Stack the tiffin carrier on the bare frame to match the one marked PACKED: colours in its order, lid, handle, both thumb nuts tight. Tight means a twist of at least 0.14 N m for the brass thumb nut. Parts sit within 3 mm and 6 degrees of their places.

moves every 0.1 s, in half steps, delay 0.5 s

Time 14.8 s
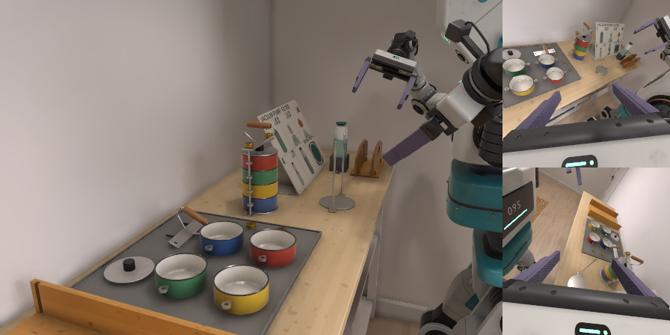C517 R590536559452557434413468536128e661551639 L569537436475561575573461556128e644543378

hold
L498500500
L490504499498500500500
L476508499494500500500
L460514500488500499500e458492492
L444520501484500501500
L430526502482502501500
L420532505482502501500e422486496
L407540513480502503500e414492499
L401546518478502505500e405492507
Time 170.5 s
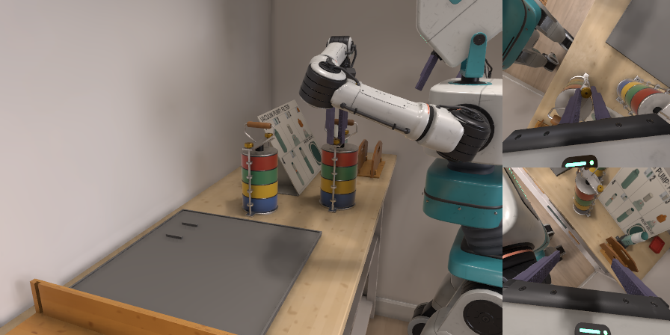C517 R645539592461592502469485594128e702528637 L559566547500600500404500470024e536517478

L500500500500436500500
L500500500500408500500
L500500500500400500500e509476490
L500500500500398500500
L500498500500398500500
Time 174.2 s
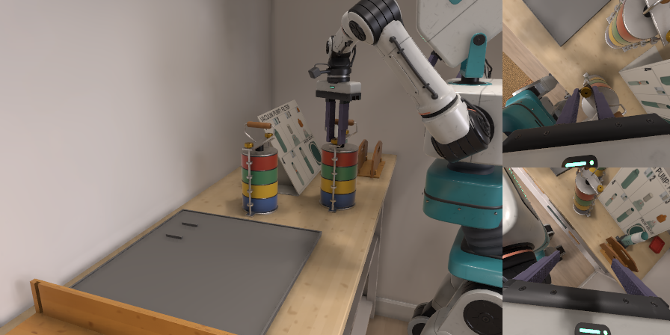C517 R645539592461592502469485594128e702528637 L559566547500600500441500581025e560483474

L500502500500594500500
L500502500500602500500
L500502500500602498500
L500502500500604498500
L500502500500604498500e476526501
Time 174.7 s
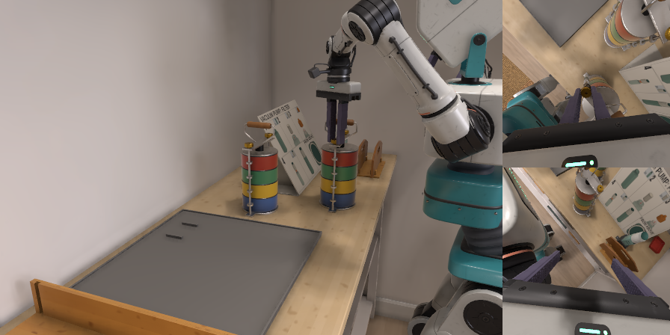C517 R646539592461592502469485594128e702528637 L559566547500600500447500585025e559483473

L500502500500604500500
L500502502500604500500
L500502502500604498500
L500502502500602498500
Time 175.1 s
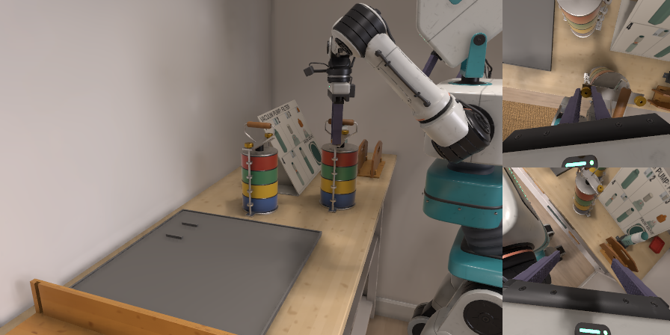C517 R646539592461592502469485594128e702528637 L559566547500600500518500598025e552490473

L500504502500602498500e484524503
L500504502500604498500
L500504502500604500500
L502504502500604498500
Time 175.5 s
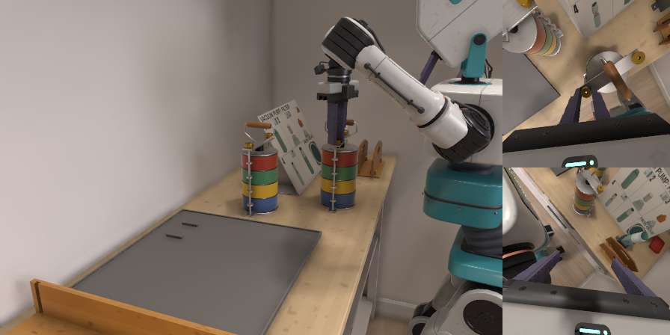C517 R645539592461592502469485594128e702528637 L559566547500600500588501547025e545498473

L502504502500604498500e486526505
L502504502500604498500
L502504502500604498500
L502504500500604498500e490524505
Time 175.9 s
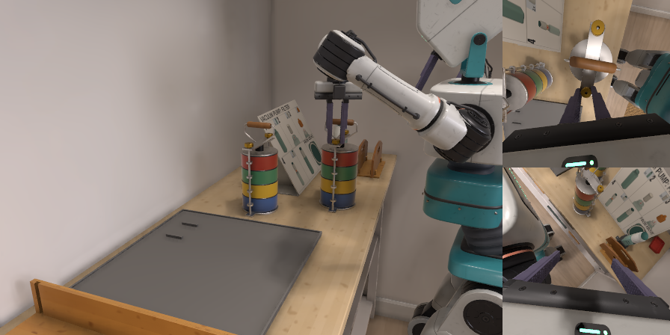C517 R646539592461592502469485594128e702528637 L559566547500600499598500480025e542502474

L502504500500604498500
L502506500500604498500
L502506500498604498500e492522508
L502506500498604500500
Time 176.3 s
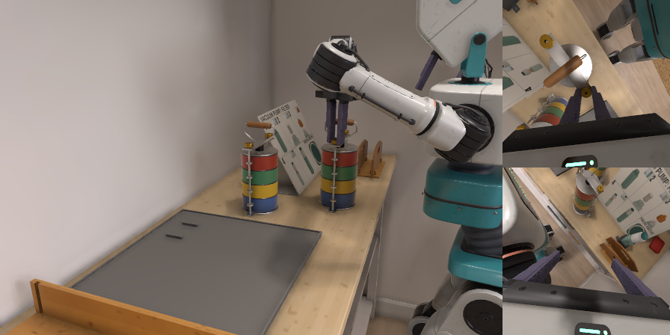C517 R646539592461592502469485594128e702528637 L559566547499600500555500416025e539508475

L502506500500604500500
L502506500500580498500
L500504500500540500500
L500504500498512500500
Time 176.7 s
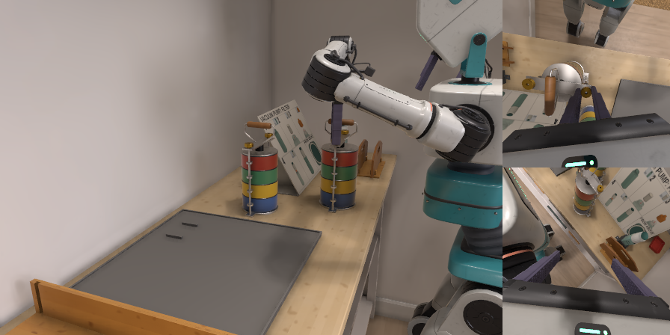C517 R646539592461592502469485594128e702528637 L559566547500600500470500405025e537514477

hold
hold
L502504500500546500500e504486494
L502504500500586500500e504488496
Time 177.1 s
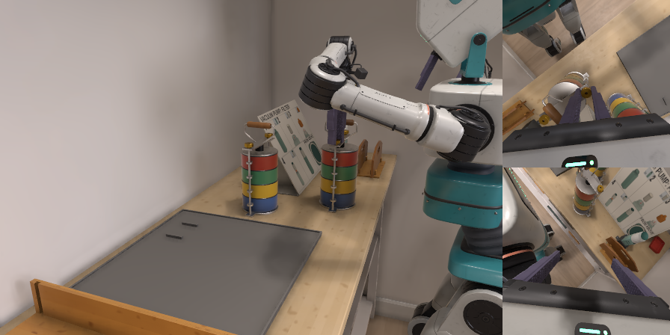C517 R646539592461592502469485594128e702528637 L559567547500600500420500439024e535518478

L500504500500564500500
hold
hold
hold
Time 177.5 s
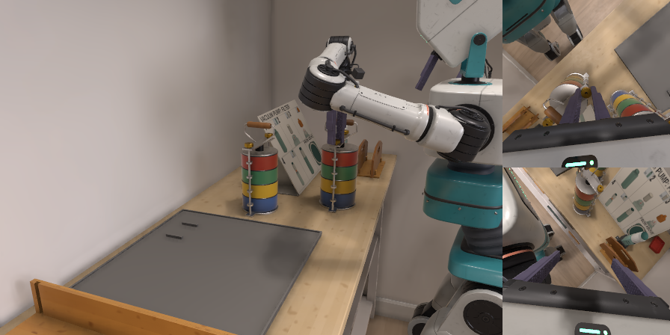C517 R646539592461592502469485594128e702528637 L559567547500600500417500444024e535518478

L500500500498502500511
L500498500
L500498500500500500500
hold
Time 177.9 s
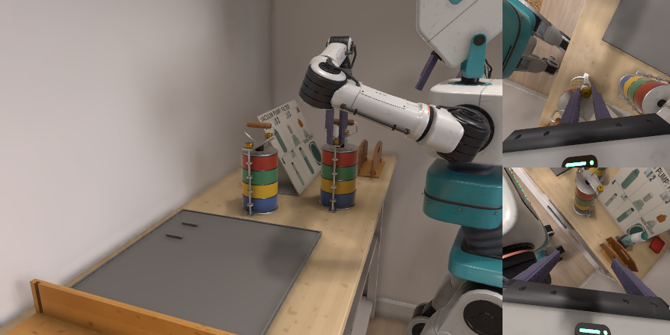C517 R646539592461592502469485594128e702528637 L559567547500600500402500482025e536517478

hold
hold
hold
hold
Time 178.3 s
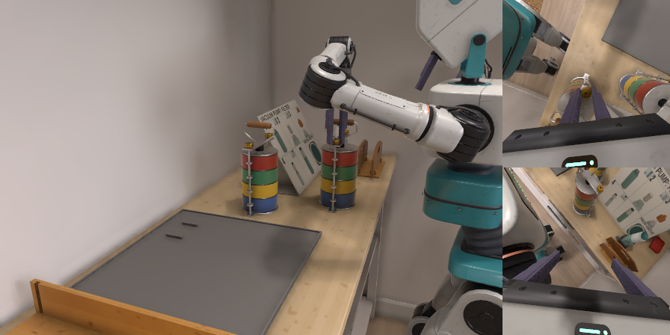C517 R645539592461592502469485594128e702528637 L559567547500600499402500482035e536517478

L502482500
L504462496500500500503
L515446489502500502500
L525440477506500506508e517454479
L540448464507500510500e518452465
L553460453509500511512e514462461
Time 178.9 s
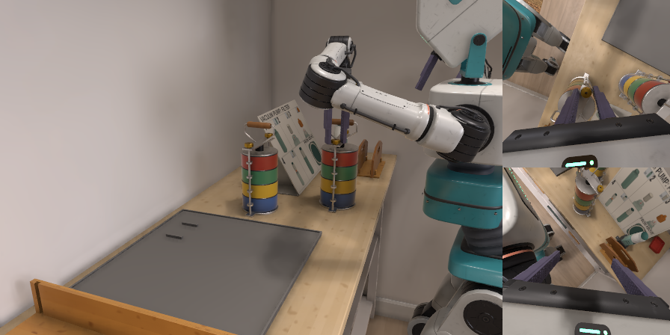C517 R645539592461592502469485594128e702528637 L559565547500600499402500482036e536516478

L555472453509500511500
L551478457509500511500
L538484466506500506500
L525490477504500504500
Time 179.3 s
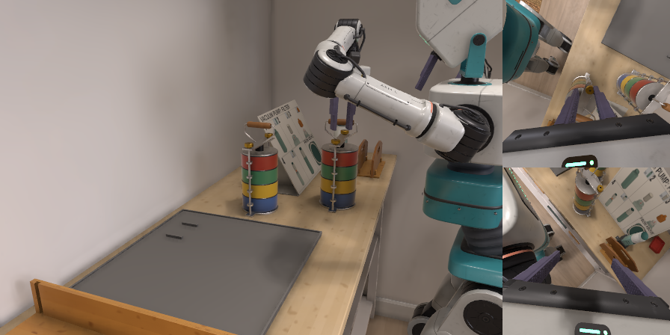C517 R645539592461592502469485594128e702528637 L563554543497600503402497482039e538510476

L513496491
L504498498500500498503
L500500500
hold
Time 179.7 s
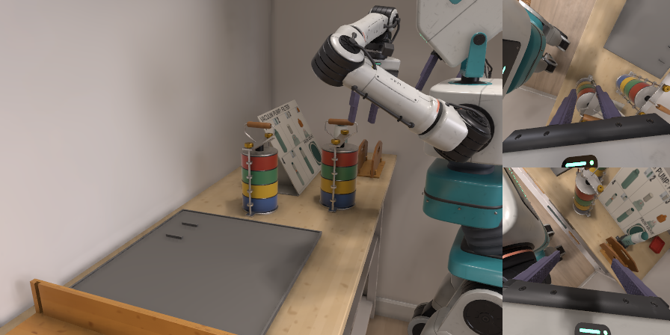C517 R646539592461592502469485594128e702528637 L574548533488599510402490482048e541503468

hold
hold
hold
hold
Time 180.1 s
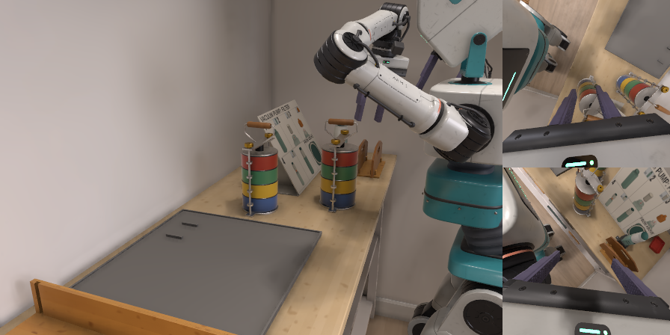C517 R646539592461592502469485594128e702528637 L577547531487598511402489481048e542502466

hold
hold
hold
hold
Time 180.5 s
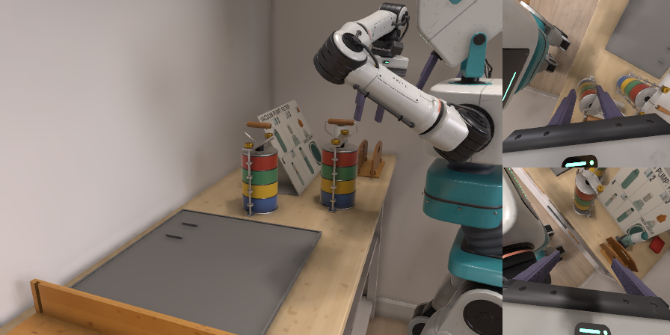C517 R646539592461592502469485594128e702528637 L577547531487599511402490481051e542502466

hold
hold
hold
hold
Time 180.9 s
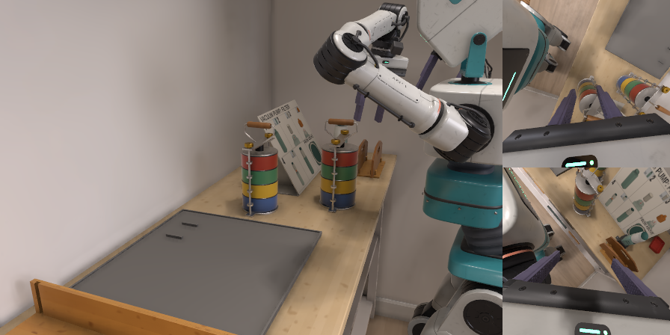C517 R646539592461592502469485594128e702528637 L577547531487599511402490481051e542502466

hold
hold
hold
hold
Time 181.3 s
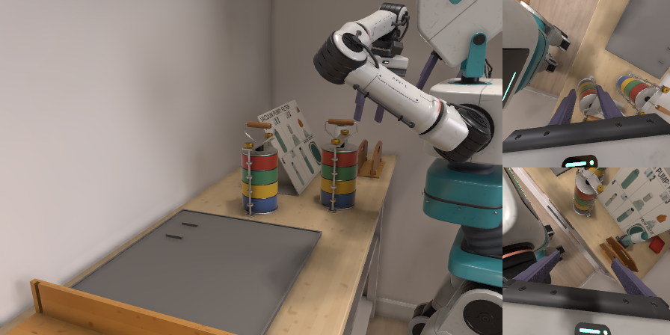C517 R646539592461592502469485594128e702528637 L577547531487599511402490481051e542502466

done
